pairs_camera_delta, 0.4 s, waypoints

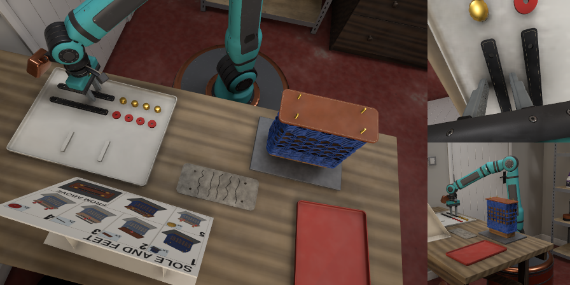R -395 -166 937, -4 40 91, -25 88 -40, 34. Base. Camera 826, 5 -40 -91

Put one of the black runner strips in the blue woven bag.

position x=+0 y=+0 z=+2 rotation rx=+0.1 ry=-0.1 rz=-0.2 grip=-34 | base forward=+1 left=+0 turn_left=+0.0
